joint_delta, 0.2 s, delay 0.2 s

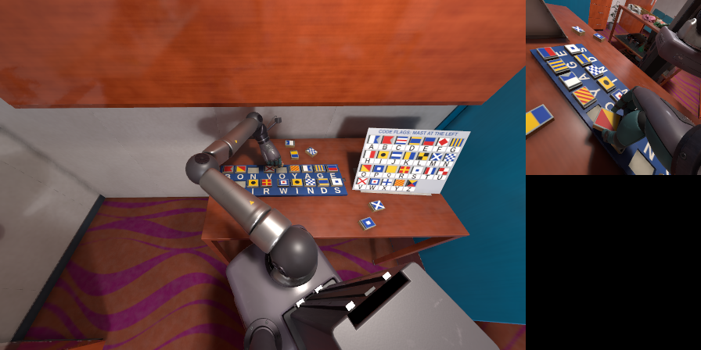R joints -20 84 -79 75 45 95 135, 477 -224 70, -1 -26 -97, -100 5 0, 24, tips 15 19 124, 14 70 125, 6 45 63, -10 43 56, -22 42 51. Torso joints 611. Base. Camera 7 118 748, 52 -29 -81, -48 -88 0

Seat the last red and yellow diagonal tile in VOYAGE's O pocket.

R616509520426563613669485t501512498i502488497m500500500r500500500l500500501 T499 B500500500
